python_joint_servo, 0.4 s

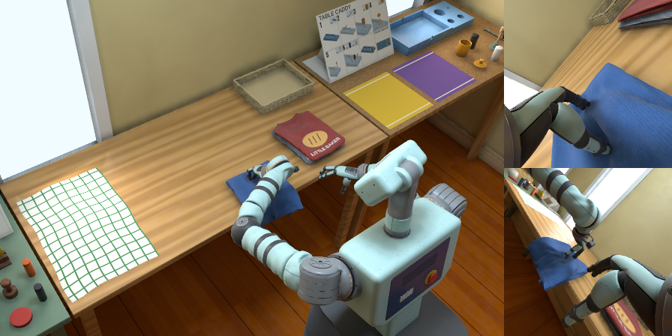R joints 14 29 -3 144 61 -90 38, 430 -168 100, 32 23 -92, 82 41 39, 80, tips 12 -7 104, 18 85 105, 3 85 105. L joints 78 21 -63 74 59 -93 99, 622 -7 21, 2 1 -100, -100 -6 -2, 71, tips 12 3 104, 17 -80 107, 3 -82 105. Torso joints 190. Base. Camera -342 854 1491, 52 -44 -73, -60 -80 6
right.servo_j([0.237, 0.513, -0.047, 2.509, 1.068, -1.579, 0.661])
right.gripper.move(0.080)
right.move_thumb(0.012, -0.007, 0.104)
right.move_index(0.018, 0.085, 0.105)
right.move_middle(0.003, 0.085, 0.105)
left.servo_j([1.357, 0.369, -1.097, 1.293, 1.031, -1.616, 1.732])
left.gripper.move(0.071)
left.move_thumb(0.012, 0.003, 0.104)
left.move_index(0.017, -0.080, 0.107)
left.move_middle(0.003, -0.082, 0.105)
torso.move(0.190)
base.move(0.000, 0.000, 0.000)

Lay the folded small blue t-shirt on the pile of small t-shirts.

right.servo_j([-0.012, 0.110, -0.064, 2.508, 0.758, -1.273, 0.264])
right.move_thumb(0.012, -0.007, 0.105)
right.move_middle(0.003, 0.086, 0.105)
left.servo_j([1.358, 0.367, -1.097, 1.290, 1.031, -1.615, 1.731])
left.gripper.move(0.070)
left.move_thumb(0.013, 0.002, 0.105)
left.move_index(0.017, -0.082, 0.105)
left.move_middle(0.003, -0.081, 0.105)
